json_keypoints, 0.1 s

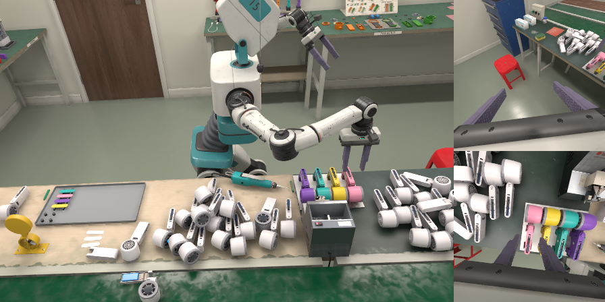R 456 -432 862, 1 0 -100, -100 3 -1, 53. L 492 111 1045, 60 -38 -71, -54 -84 0, 128. Base. Camera 12 -1435 1752, -2 79 -61, 100 -2 -6
{"right": {"points": [455.8, -432.2, 982.5, 493.1, -433.7, 862.7, 419.8, -431.2, 862.3]}, "left": {"points": [421.0, 157.4, 1129.6, 452.5, 49.0, 1045.1, 532.3, 173.6, 1044.7]}, "base": [0.0, 0.0, 0.000]}

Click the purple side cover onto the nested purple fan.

{"right": {"points": [456.4, -416.5, 987.5, 504.0, -417.9, 867.7, 409.7, -415.4, 867.3]}, "left": {"points": [420.9, 157.3, 1129.7, 452.5, 48.9, 1045.3, 532.3, 173.5, 1044.8]}, "base": [-0.1, 0.0, 0.000]}
